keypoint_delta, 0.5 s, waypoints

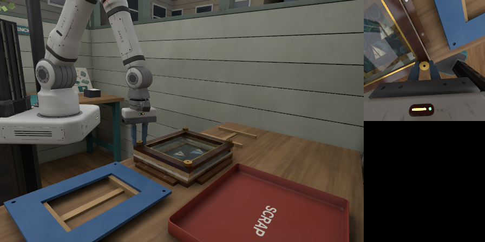R -139 271 704, 0 100 0, -87 0 -49, 25. Base. Camera 351, 1 26 97, 100 -5 0

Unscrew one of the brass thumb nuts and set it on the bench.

R500499500460500498544500502 B500500500
